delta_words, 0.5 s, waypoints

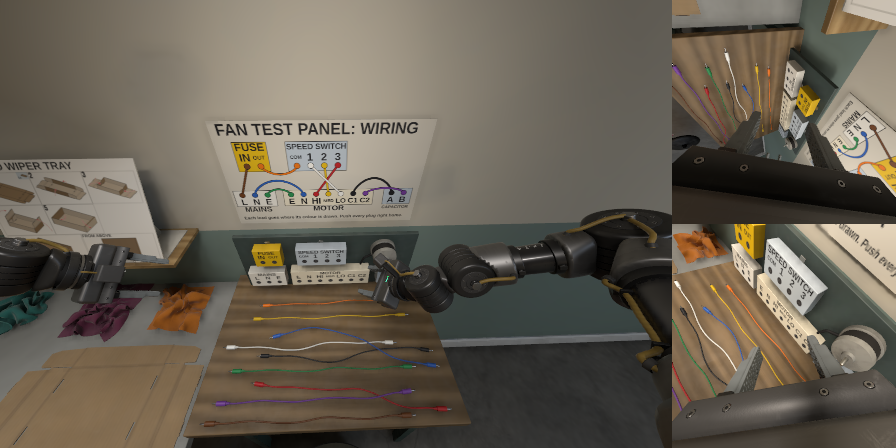R 91 536 387, -48 66 58, 43 -40 81, 63. L -421 435 323, 47 75 46, 7 -55 83, 63. Base. Head 0 40. Camera 1642, 0 64 77, 100 0 0

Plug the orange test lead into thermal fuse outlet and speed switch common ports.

R right 37 down 44 away 1 tipnear 3 cw 24 tipleft 8 close 6 L right 16 down 57 away 43 tipaway 22 tipleft 8 close 6 B500500500
